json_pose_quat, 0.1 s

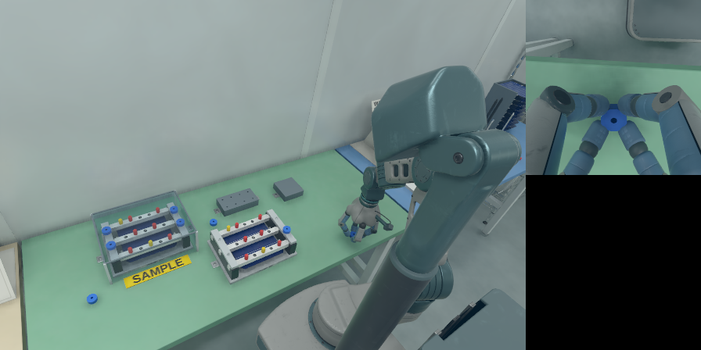R 287 -294 42, 1 0 -100, 68 73 0, 21, tips 0 -19 157, 20 0 157, 0 21 157, -20 0 157. Base. Camera -150 453 921, 62 -45 -64, -52 -85 10
{"arm": {"position": [0.287, -0.294, 0.042], "rotation": [0.003, 0.367, 0.930, 0.001], "gripper": 0.021, "thumb": [0.000, -0.019, 0.157], "index": [0.020, 0.000, 0.157], "middle": [0.000, 0.021, 0.157], "ring": [-0.020, 0.000, 0.157]}, "base": [0.000, 0.000, 0.000]}

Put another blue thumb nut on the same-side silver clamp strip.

{"arm": {"position": [0.311, -0.260, 0.068], "rotation": [0.002, 0.212, 0.977, -0.001], "gripper": 0.006, "thumb": [0.000, -0.014, 0.155], "index": [0.011, 0.000, 0.153], "middle": [0.000, 0.012, 0.153], "ring": [-0.011, 0.000, 0.153]}}
